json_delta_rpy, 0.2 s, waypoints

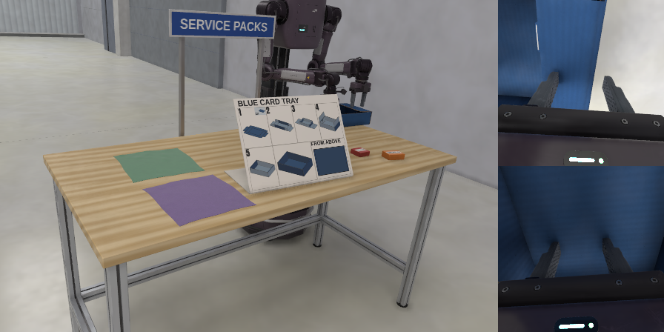R 359 -3 15, 0 0 -100, 99 -10 0, 59. L 398 181 86, 0 0 -100, 10 99 0, 63. Base. Camera 1780 -1538 533, -75 55 -37, 57 82 7

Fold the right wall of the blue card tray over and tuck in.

{"right": {"position": {"x": -0.8, "y": -1.2, "z": -13.3}, "rotation": {"roll": -0.2, "pitch": 0.2, "yaw": 0.3}}, "left": {"position": {"x": 1.4, "y": 2.0, "z": -1.3}, "rotation": {"roll": -0.1, "pitch": 0.0, "yaw": 0.1}}, "base": {"forward": 0.1, "left": 0.2, "turn_left": 0.0}}
